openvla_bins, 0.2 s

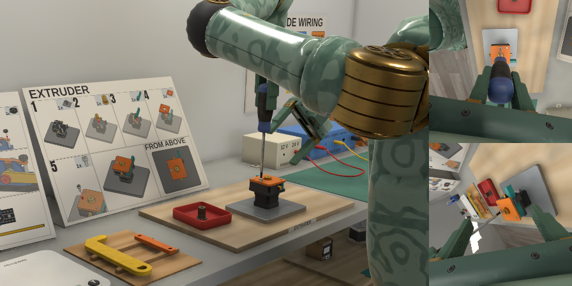R 155 4 1382, -65 70 -29, 58 70 41, 90. L 106 -84 1280, -5 97 23, -51 -22 83, 29. Base. Camera 450, 4 -97 -22

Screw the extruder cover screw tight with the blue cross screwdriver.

128 128 128 128 128 128 208 128 127 127 125 203 146 0 128 128 128
